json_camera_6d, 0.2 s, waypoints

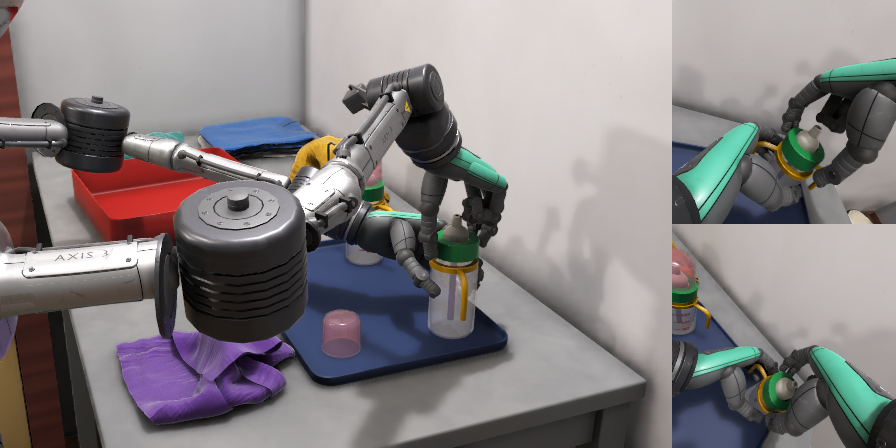R 142 20 1029, -1 93 37, 79 -22 57, 62, tips 15 8 124, 24 85 125, 6 85 126, -10 41 62, -22 39 56. L 145 69 1051, 48 69 -54, -84 20 -50, 50, tips 15 -13 125, 21 -76 125, 4 -78 126, -12 -76 122, -27 -74 110. Base. Camera 530, 1 -93 -38
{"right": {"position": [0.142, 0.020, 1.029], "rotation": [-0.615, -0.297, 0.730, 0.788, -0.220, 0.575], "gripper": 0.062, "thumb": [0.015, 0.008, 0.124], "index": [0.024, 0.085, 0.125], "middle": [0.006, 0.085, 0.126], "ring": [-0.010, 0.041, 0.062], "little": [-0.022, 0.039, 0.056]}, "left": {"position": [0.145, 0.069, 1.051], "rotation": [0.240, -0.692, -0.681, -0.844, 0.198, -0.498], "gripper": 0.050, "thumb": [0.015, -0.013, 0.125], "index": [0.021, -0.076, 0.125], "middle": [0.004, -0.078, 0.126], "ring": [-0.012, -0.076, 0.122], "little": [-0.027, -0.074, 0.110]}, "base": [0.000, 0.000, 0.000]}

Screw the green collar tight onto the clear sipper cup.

{"right": {"position": [0.144, 0.019, 1.030], "rotation": [-0.902, -0.170, 0.396, 0.431, -0.336, 0.837], "gripper": 0.062, "thumb": [0.015, 0.008, 0.124], "index": [0.024, 0.085, 0.125], "middle": [0.006, 0.085, 0.126], "ring": [-0.010, 0.041, 0.064], "little": [-0.022, 0.039, 0.058]}, "left": {"position": [0.145, 0.070, 1.051], "rotation": [0.242, -0.693, -0.680, -0.844, 0.195, -0.499], "gripper": 0.035, "thumb": [0.016, -0.043, 0.118], "index": [0.020, -0.061, 0.123], "middle": [0.004, -0.068, 0.123], "ring": [-0.012, -0.072, 0.121], "little": [-0.027, -0.074, 0.109]}, "base": [0.000, 0.000, 0.000]}
